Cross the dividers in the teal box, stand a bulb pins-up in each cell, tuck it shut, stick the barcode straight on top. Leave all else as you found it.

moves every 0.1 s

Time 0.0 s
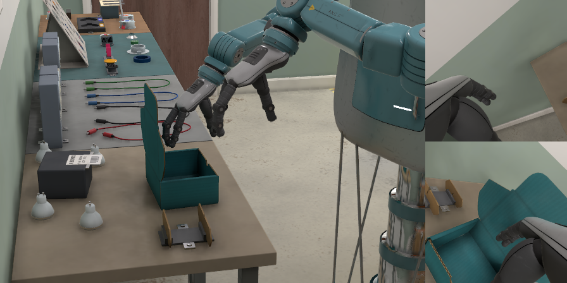C521 R491646636500600500416500445096t515488623i521606624m504606625e551591710 L517603544500600500584500555096t515512623i521394624m504394625e585564501

hold
L500500499
L501502495501501500500e504506497
L502505488502501501500e511516493
L504508479502502501500e518525489
L507511468501502502500e526532487
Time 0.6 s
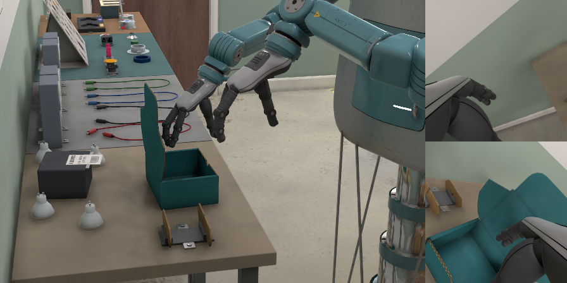C521 R491646636500600500416500445096t515488623i521606624m504606625e551591710 L518605540499600502585499553096t515512623i521394624m504394625e589570499

L511515457499501502500e534538485
L517518447497499502500e541539486
L523521439494498501500e547538487
L530521435491497499500e550533490
L535520436489496498500e549527493
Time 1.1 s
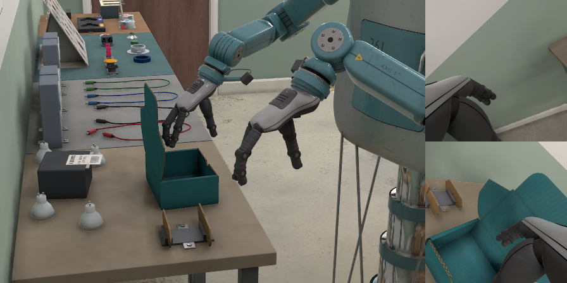C521 R491646636500600500416500445096t515488623i521606624m504606625e551591710 L528615511498600495584505554096t515512623i521394624m504394625e611589492

L536517442488496497500e545520495
L533513451489497496500e538514497
L526508464491498496500e528509498
L517504478494499497500e516505499
L507502492
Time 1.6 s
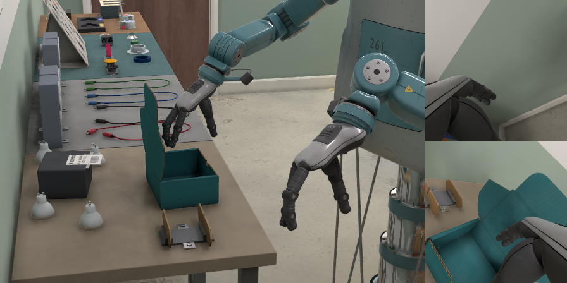C521 R491646636500600500416500445096t515488623i521606624m504606625e551592710 L544620488503598479582510557096t515512623i521394624m504394625e629596490

hold
L500500500
L500500500
hold
R501499498t500505501i500495501m500495500 Lt500496501i500505501m500505500
R504497493t500510501i500490501m500489500 Lt500490501i500510501m500511500
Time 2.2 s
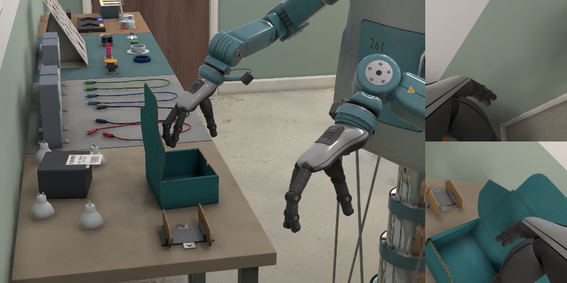C521 R491646636500600500416500445096t515490624i521603625m504604625e551592710 L544620487504597478582510557096t515510624i521397625m504396625e629596490

R508495483499500500500t500510501i500488501m500488500 Lt500489501i500512501m500512500
R514493471497501499500t500512500i500488500m500488500 Lt500488500i500512500m500512500
R520491461497501499500t500512500i500489500m500488500 Lt500488500i500511500m500512500
R523490455497501499500t500512500i500489500m500488500 Lt500488500i500511500m500512500
R524490452496501499500t500513500i500489500m500488500 Lt500487500i500512500m500512500
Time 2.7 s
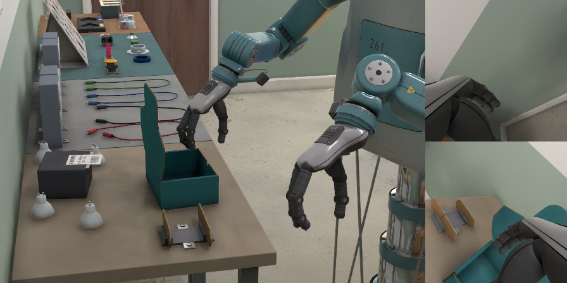C521 R500642618501600496416499447061t515508624i521584626m504585625e549602701 L544620487504597478582509557061t515491624i521416626m504415625e629596490

R524490452496501499500t500512500i500489500m500488500 Lt500488500i500511500m500512500
R524490452496500499500t500511500i500488500m500488500 Lt500489500i500512500m500512500
R524490452496500499500t500510500i500488500m500488500 Lt500490500i500512500m500512500
R525490452496501499500t500509500i500489500m500489500 Lt500491500i500511500m500511500
R525490451496501499500t500509500i500494500m500495500 Lt500491500i500506500m500505500
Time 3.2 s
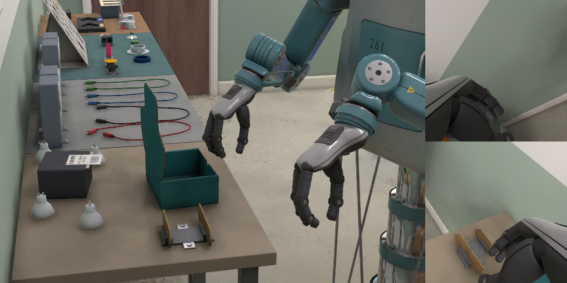C521 R513637592503599489415496448028t515524624i521567626m504567626e549617679 L544620487504597478582509557028t515476625i521433626m504433625e629596490

R524490451497501498500t500503500i500496500m500496500 Lt500497500i500504500m500504500
R524490452497501498500t500504500 Lt500496500
R524490452496501499500t500503499i500496499m500497499 Lt500497499i500504499m500502499
R525490452496500499500t500501500i500499500m500499500e505505454 Lt500499500i500500499m500501500
R525490452496500499500t500501500e494498457 Lt500499500i500499500
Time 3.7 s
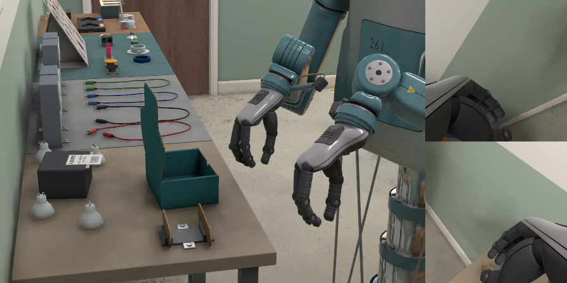C521 R526631566505598483414495449020t515529624i521563625m504564625e551623652 L544620487504597478582510557019t515471624i521437625m504436625e629596490

R524490452496501499500e484491460
R523490453496501499500i500501500e490491458
R524490453496501499500e503493456
R524490454496501499500
R523491456496500499500e507490461
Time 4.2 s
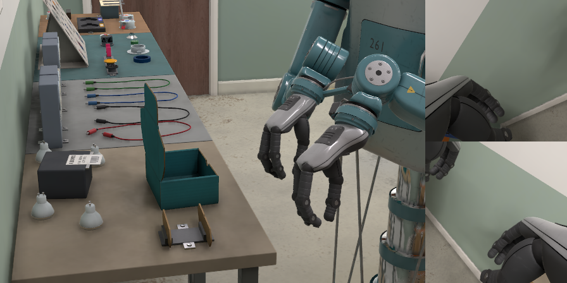C521 R537627544506597477413494452020t515529624i521564626m504564625e549619630 L544620487504597478582509557020t515471624i521435626m504436625e629596490

R519493464497500499500e495487470
R512496475e488487480
R507499486e490490490
R503500495499500499500e495496497
hold
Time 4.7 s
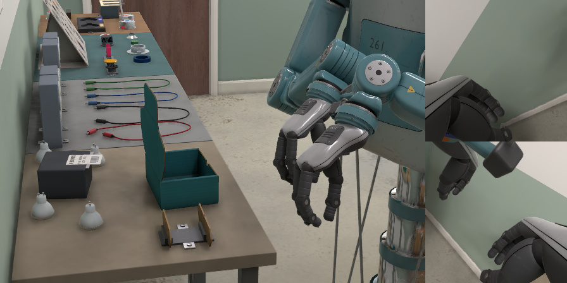C521 R544625532507596474413493452021t515529624i521564626m504564625e546614620 L544620487504597478582509557020t515471624i521435626m504436625e629596490

hold
hold
hold
R500500500 B501495492
B504484477
B507473461
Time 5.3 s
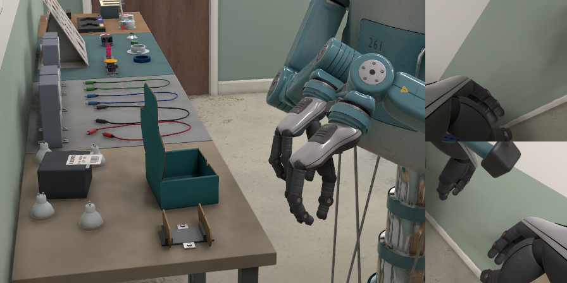C521 R540625535506596474411493455021t515529624i521564626m504564625e545614624 L539620491503598478583510554020t515471624i521435626m504436625e624596492

B509463447
B509457438
B509455435
B509456436
B509461443
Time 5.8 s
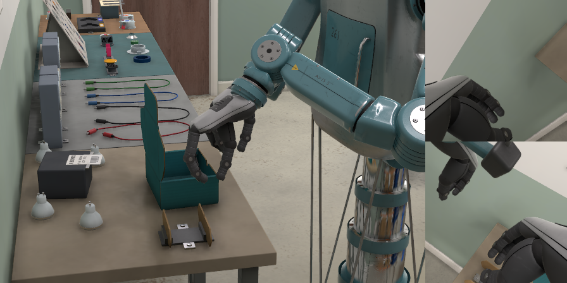C521 R510625573500596473403493476021t515529624i521564626m504564625e535614657 L499620530498597478594509534020t515471624i521435626m504436625e582596511

B507469454
B505479469
B502490485
hold
hold
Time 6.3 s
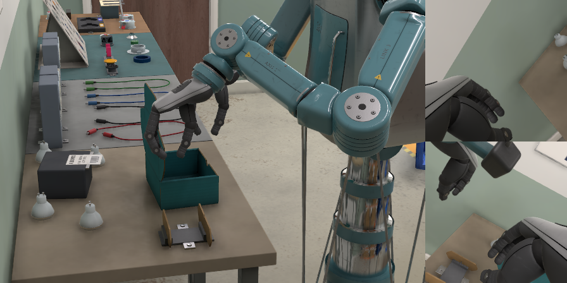C521 R499625592497596473401493486021t515529624i521564626m504564625e533614673 L484620550496597478597509524020t515471624i521435626m504436625e565596522

hold
hold
hold
hold
hold
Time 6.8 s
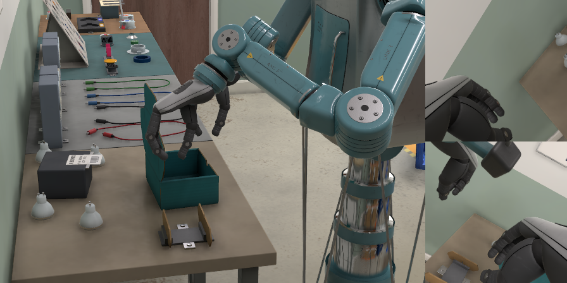C521 R500625591497596473401493486021t515529624i521564626m504564625e533614672 L485620549496597478596509525020t515471624i521435626m504436625e565596522

R500501500 L500501500
R500506500e490500504 L500506500e500511504
R500513500e487507504 L500513500e500523507
R499520500e491517502 L499520500e500531507
R500525500e497524500 L499525500e500533507
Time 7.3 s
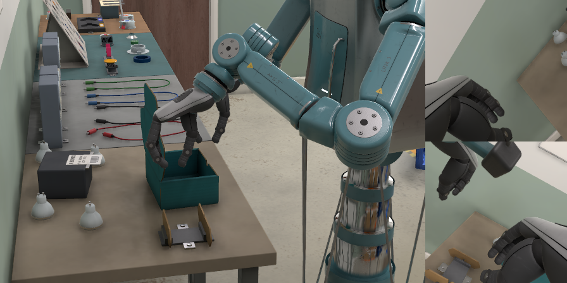C521 R500630591497596473401493486021t515529624i521564626m504564625e530618674 L484626549496598478596509525020t515471624i521435626m504436625e565604524

R499527500e499526501 L500528500e501534507
R500526500e499525500 L500527500500500500500e501532506
R500523500500500499500e498524499 L500523500e499529504
R500521500e497524498 L500521500e498528503
R500521500e497524499 L500522500e498529504
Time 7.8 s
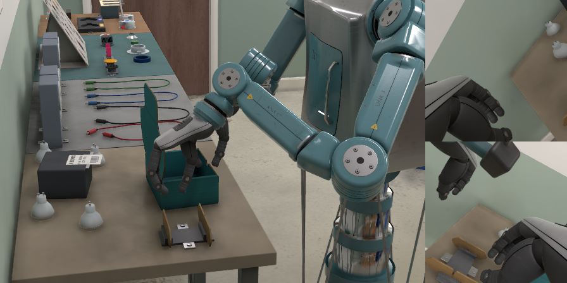C521 R500643591498596473401494486021t515529624i521564626m504564625e529631674 L484639549496598478597509525020t515471624i521435626m504436625e566620526

R500521500e497524499 L500521500e498528504
R500521500e498524499 L500521501e498528504
R500520500e497523498 L500520500e497527504
R500520500e497523499 L500520500e498528504
R500519500e493521499 L500518500e497528505
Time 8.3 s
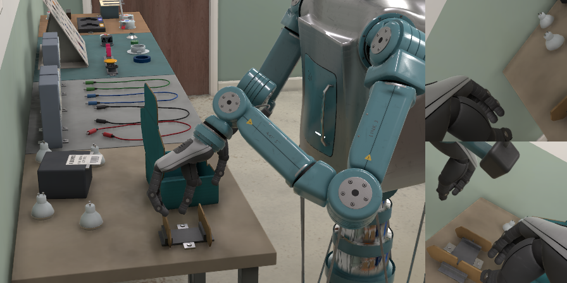C521 R500654591498596473401494486021t515529624i521564626m504564625e528643673 L484650549496598478597509524020t515471624i521435626m504436625e565635528

R501515500500500501500e485517499 L500515500e495528506
R500508500e485509499 L500508500e496521507
L500502500e498510506
hold
hold
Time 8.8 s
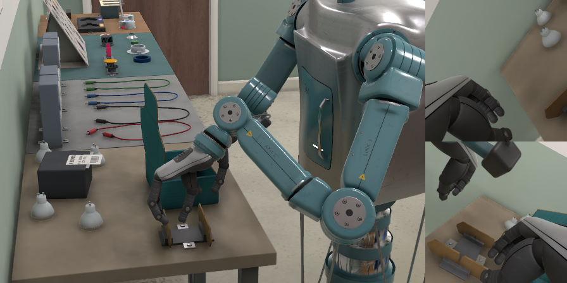C521 R500658591497596473401493486021t515529624i521564626m504564625e523648673 L484653549496598478596509524020t515471624i521435626m504436625e563644531

hold
L500501500
R500501500t500501500i500499500m500499500
R497506499
R492512499
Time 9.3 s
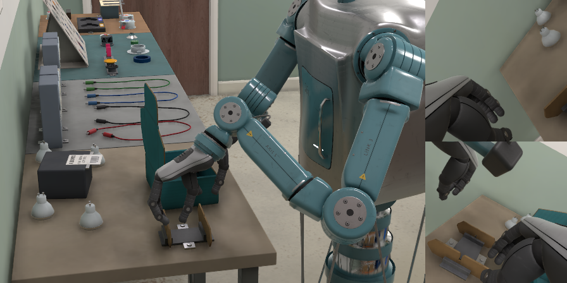C521 R499659591497596473401493486019t515530624i521564626m504564625e523648673 L485654549496598478597509524020t515471624i521435626m504436625e564644531

R491518499
R492521498t500503500i500497500m500497500
R495520499t500505500i500495500m500495500
R498515500i500494500m500495500
R500508500t500505500i500494500m500494500
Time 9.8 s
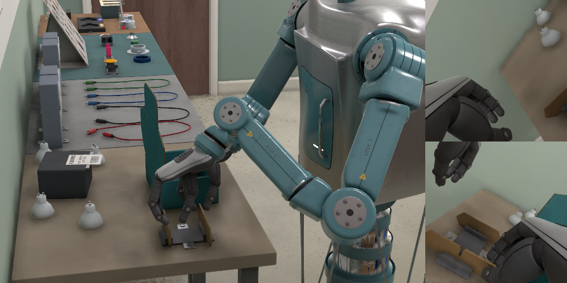C521 R496667590497596473401493486012t515533624i521560626m504560626e525649676 L484654549496598478597509524020t515471624i521435626m504436625e564644531

Rt500504500i500494500m500494500
Rt500504500i500494500m500494500
Rt500505500i500494500m500494500
Rt500503500m500498500
Rt500507497i500495497m500498498
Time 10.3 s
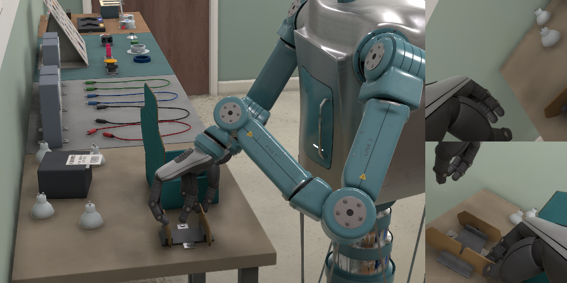C521 R496669590497596473401493486000t515537625i521553626m504553627e525649676 L484654549496598478597509524020t515471624i521435626m504436625e564644531

Rt501514494i499491495m500495496
R500498500t502520492i499488494m500493496
R500492500
R499482502t502518493 L499500503t500497499i500502499m500501499
R498471506e488492496 L498501509t500493498i500505499m500503499
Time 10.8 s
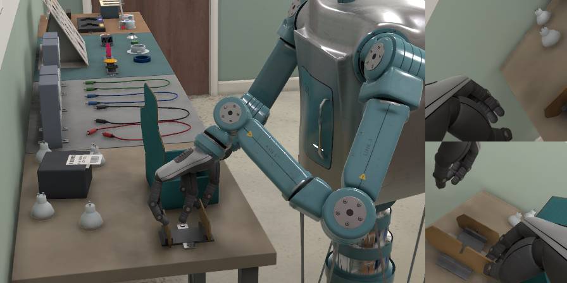C521 R496665590497596473401493486000t515539624i522552625m503553625e524649675 L484654550496598478597509524020t515471624i521436625m504436625e563644531

R495465516500499500500 L496503521t500498500i500502500m500501500
R491467529500498500500 L493506534t500495499i500503499m500502500
R487473539500498500500 L490508543t500503501i500498500m500499500
R486481545 L490508546
R485488548501498500500 L492508538i500498501m500499500
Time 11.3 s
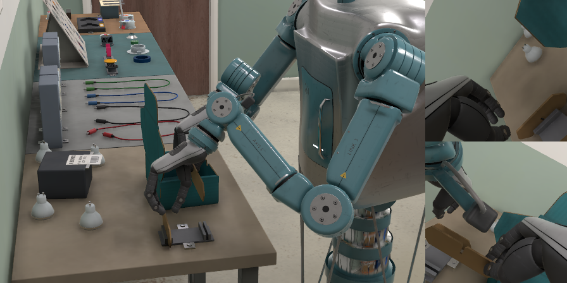C521 R491650606498596472402493483000t515539624i522551625m503553625e518646685 L481657567496598478597509525015t515468624i521438625m504437625e555647543

R485493549e496496547 L495509524i500499501
R484497549500498500500 L497508511500500501500
R485500549500498500500 L499504504
R486502547 L500501501500500500500
R487503543500499500500
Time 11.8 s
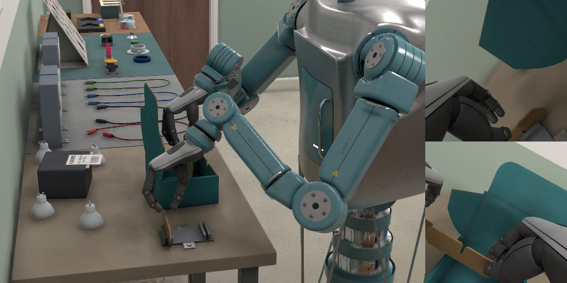C521 R484648629498596473402493480000t515539624i522551625m503553625e520644711 L479660574496597478596510525017t515469624i521437626m504437625e554648548

R489503535501499500500
R492502524501499500500
R496501512
hold
hold
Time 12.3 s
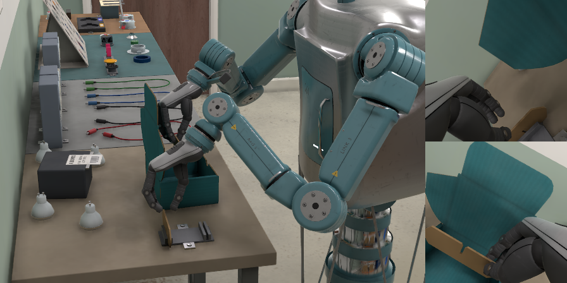C521 R480649643499596473403493479000t515539624i522551625m503553625e523641722 L479660574496597478596510525017t515469624i521437626m504437625e554648548

R500500500
hold
R500501500 L500501500
R500506500500499500500 L500504500
R500512500501499501500 L500509500
R500519500501499501500 L500514501
R500525499501499501500t503518493m501493496 L500516501t500498500i500503500m500502500
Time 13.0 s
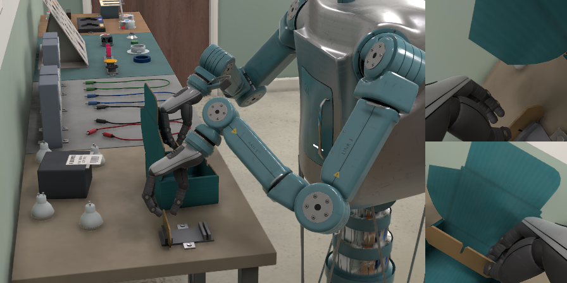C521 R480654643498597474403492477000t515539624i522551625m503553625e526642723 L479663574496597478596510525017t515469624i521437626m504437625e555649548

R500528500e511503507 L500514500t500496500i500506500m500504500
R500528500 L500511500
R500525500 L500506500t500496500i500506499m500504500
R501521500 Lt500496500i500506499m500504500
R501515500 Li500505500m500504500
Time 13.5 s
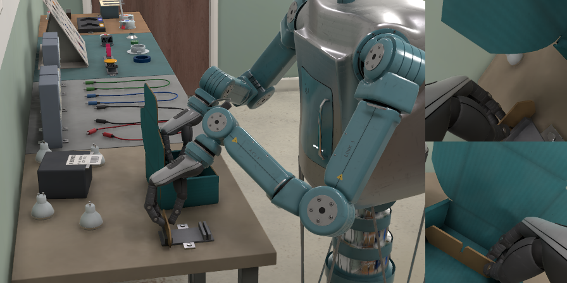C521 R480667643498597475403492477000t516539624i522552625m504552625e531644726 L479668574496597478596510525006t516464624i521444625m504442625e557650548

R500509500 Lt500496500i500504500m500504500
Lt500496500i500504500m500504500
R500501500 Lt499500500i500501500m500504500
Lt500497499i500502499m500500499
Lt501489496i499507497m500502498
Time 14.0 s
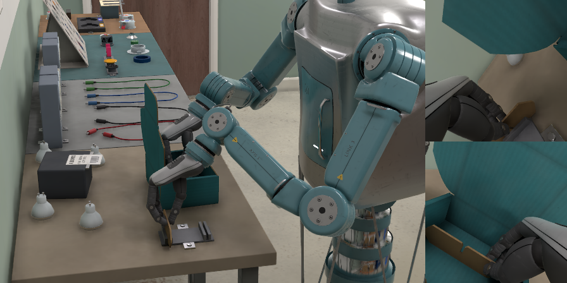C521 R480670643498597475403492477000t516539624i522552625m504552625e533644726 L479668574496597478596510525001t515463625i521447626m504447625e557650548

Lt502482493i499511495m500503498
Ri497487495 L500497500t502480492i499512495m500505498
L500490500t502482493
L501483501500503500500
L502478502500509500500e493492490
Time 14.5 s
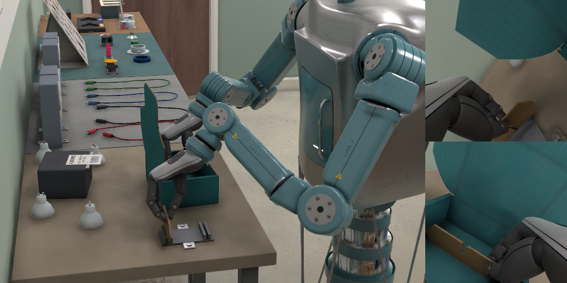C521 R480669643498597475403492477000t515539624i520552626m504552625e533644726 L479664574496597478597510523000t515460624i522448625m504446625e556649548

Ri500488495 L505477505500515499500
L509478510500518499500
L513481515500519500500
L515486519500519500500
L516491521500519500500
